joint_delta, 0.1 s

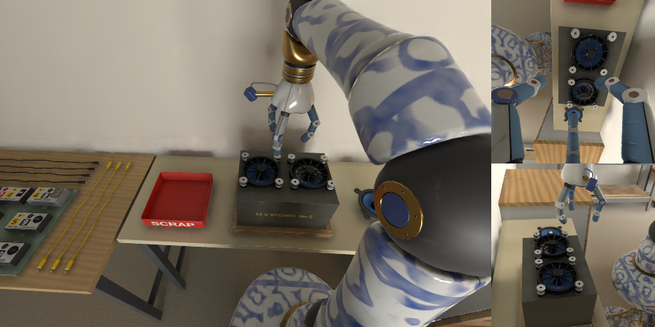R joints -9 3 3 85 0 92 37, 427 78 379, 0 1 -100, 90 -43 -1, 82, tips 0 -54 147, 40 23 147, -40 23 147. Torso joints 486. Base. Camera 20 155 711, 69 4 -73, 5 -100 0

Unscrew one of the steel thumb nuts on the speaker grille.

R525486468517501495713481t500508500i489494500m511494500 B500500500
